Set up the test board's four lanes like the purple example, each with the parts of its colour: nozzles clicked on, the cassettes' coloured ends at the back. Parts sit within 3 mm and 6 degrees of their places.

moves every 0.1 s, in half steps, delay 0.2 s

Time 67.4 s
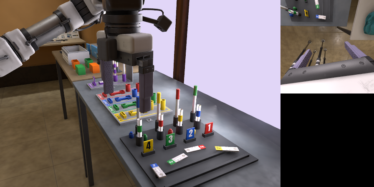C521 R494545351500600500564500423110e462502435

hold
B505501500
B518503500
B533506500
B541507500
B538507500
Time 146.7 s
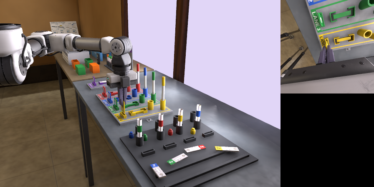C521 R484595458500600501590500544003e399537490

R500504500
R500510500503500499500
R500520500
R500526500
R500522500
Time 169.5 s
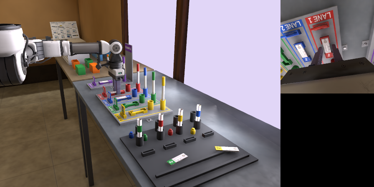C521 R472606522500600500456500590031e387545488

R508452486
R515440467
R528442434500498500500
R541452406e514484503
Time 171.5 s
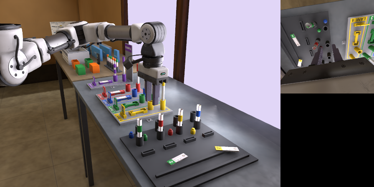C521 R513580425500600501446499584031e440527483

R548526388498496499500e596514435
R545538397498496499500e582518438
R538554414e567524445
R529566432501498498500e552534454
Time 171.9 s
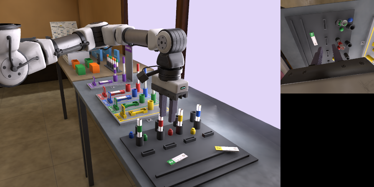C521 R524584400499600500444499583031e462527470

R519568458501498498500
R511564478
R506546491
R501528496
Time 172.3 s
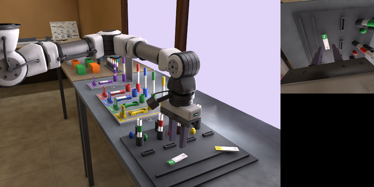C521 R529597388499600501442499582031e474534460

R500512500
R499506502
hold
hold
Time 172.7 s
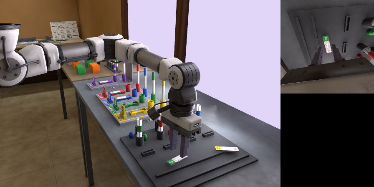C521 R529602387500600501442499582031e475537459

hold
R498506499
R498514499
R500524500
R500528500
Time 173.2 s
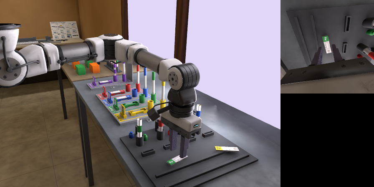C521 R529603387500600501442499582031e475537459

R500524500
R500516500
hold
R500502500
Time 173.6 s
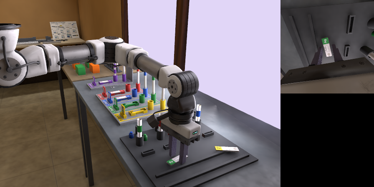C521 R529608387500600501442499582031e475540459

R500500500500500500485
hold
hold
R500502500
hold
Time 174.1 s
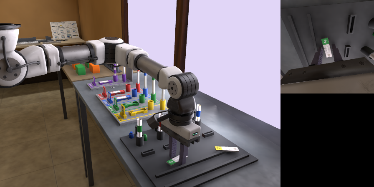C521 R529609387500600501442499582024e475540459

hold
R500488500500500500496
R500472500500502500500
R499444504500510500500
R496422509500522500500
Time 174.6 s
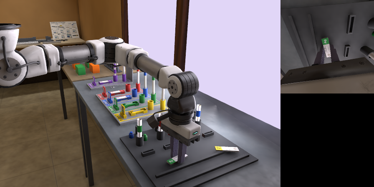C521 R529608387500600501443499582019e475540459

R493410519500542500500
R490412526500558500500
R485424537499566502500
R482438547499568502500
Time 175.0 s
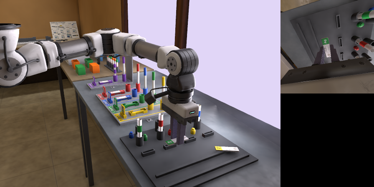C521 R528592390500600501462499592019e473532461

R477454558500568500500
R473466564500568500500e452502541
R471480568500568500500
R470492572500568500500
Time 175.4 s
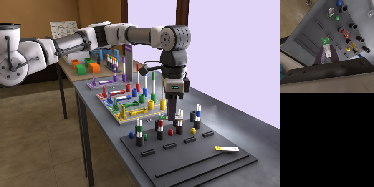C521 R524579400500600501510499600019e465527467

R472502573500568500500
R470510572499570502500
R470516572499570502500
R470518570500568500500
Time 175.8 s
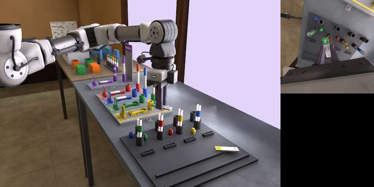C521 R518578415501600500555500583019e453529477

R472518571500568500500
R472520571500570500500
R472520571500570500500
R470520570502568501500
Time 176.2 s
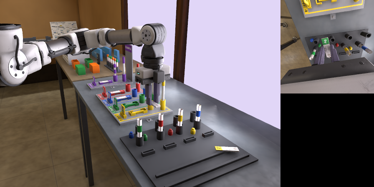C521 R512582430500600500588500547019e441534483

R470520572502568501500
R470520572500568500500
R472518571500568500500e442524512
R472518571500570500500
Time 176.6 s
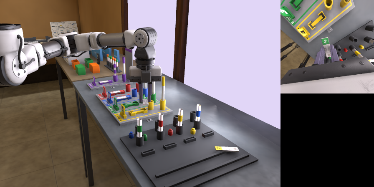C521 R506586445500600500600500499019e428538488

R472520571500570500500
R470520570500568500500
R470520570502568501500
R470520572502568501500
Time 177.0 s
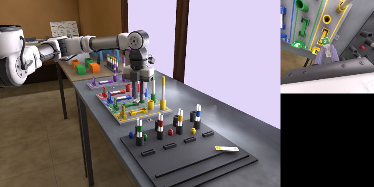C521 R500590460500600500588500452019e416542490

R470520576500564500500
R469522578501554498500
R475532563501536498500
R481540542500522500500
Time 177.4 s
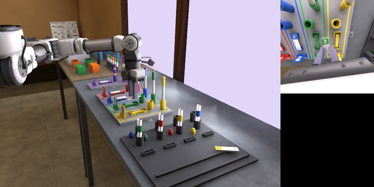C521 R493594476500600500557500417019e405544490

R491534522
R497522507
R500512500
R500506500
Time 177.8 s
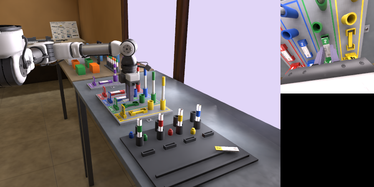C521 R490601484500600500544500410019e399547490

hold
hold
hold
R501504498
R501508498
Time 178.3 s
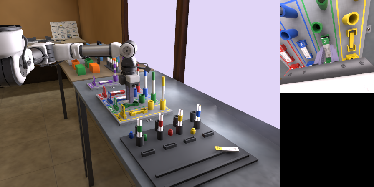C521 R490602484500600500545500411019e399548490

R500512500
R500516500
R500514500
R500510500
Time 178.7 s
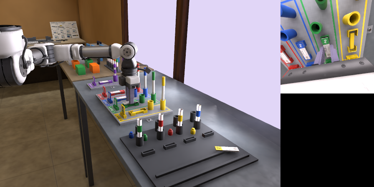C521 R490604484500600500545500411019e399549490

hold
hold
hold
R500500500500500500512
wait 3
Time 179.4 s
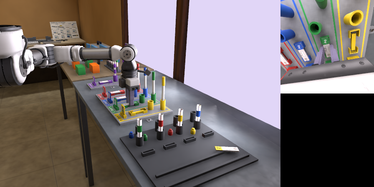C521 R490606484500600500545500411019e399550489

hold
hold
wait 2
R500486500
R503470499
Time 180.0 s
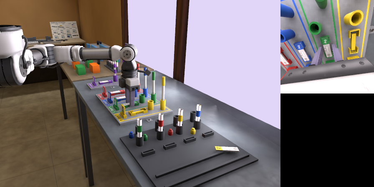C521 R490606484500600500545500411031e399550489

R511446487500494500500
R524432473500484500500e531470503
R544430453502466501500e552472503
R560440435500448500500
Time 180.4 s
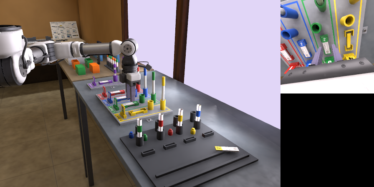C521 R492598482500600500547500412031e400547490

R568454426500436500500
R570466424499430502500
R571476423500428500500
R572480421500428500500
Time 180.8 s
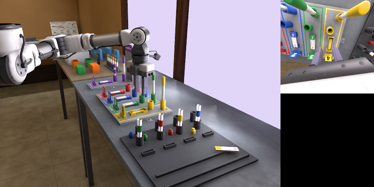C521 R504586469500600501577501436031e414541490

R572484421500428500500
R574488421500428500500
R574492421500428500500
R574494421501428498500e591494458
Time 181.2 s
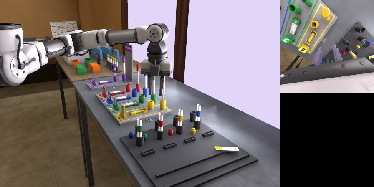C521 R519582452499600500598501482031e433536486

R574494421501428498500
R574496421500428500500
R572498421500428500500
R573504419500428500500
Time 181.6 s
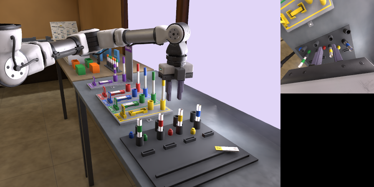C521 R534581435499600500594501534031e452534478

R573508419501428498500
R574510421501428498500
R573516423501428498500
R571526423500430500500
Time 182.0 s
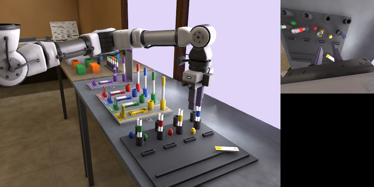C521 R550582418499600500565501576031e469532465

R568540426500436500500
R562554434501444498500
R544562453501462498500
R526562472501480498500
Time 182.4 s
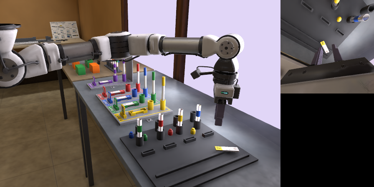C521 R564588402499600499522501597031e483534448

R513548490501492498500
R505530498
R500514500
R498506499
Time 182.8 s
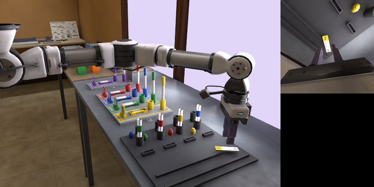C521 R569599397499600500508500600031e488539439

R499502502
hold
hold
hold
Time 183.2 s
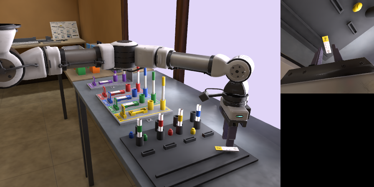C521 R569600397500600500508500600031e488540439

R501506498
R499514497
R499524497
R501528498
R500524500
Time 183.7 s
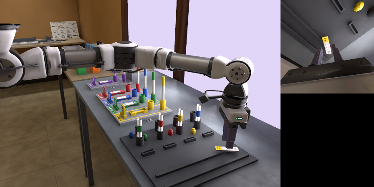C521 R569602397500600500509500600031e488541439

R500516500
R500508500
hold
hold
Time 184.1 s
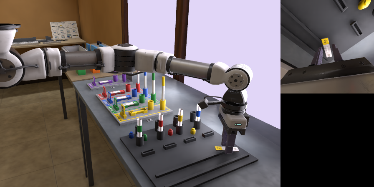C521 R569607397500600500509500600031e488543438

R500500500500500500485
hold
hold
hold
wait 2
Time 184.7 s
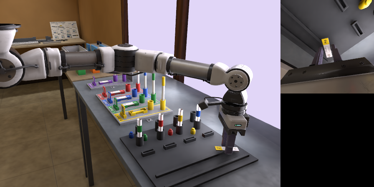C521 R569607397500600500509500600021e488543438

hold
R500500500500500500496
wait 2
R500488500
R499470502
R496442505500508500500
R490420509499518502500e496470511
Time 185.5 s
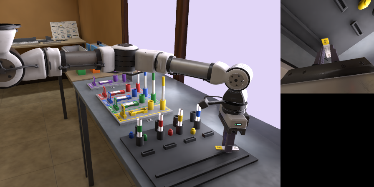C521 R569605397500600500509500600019e488543438

R479408520499538502500
R468412533500556500500
R457426543500566500500
R448444551499566502500
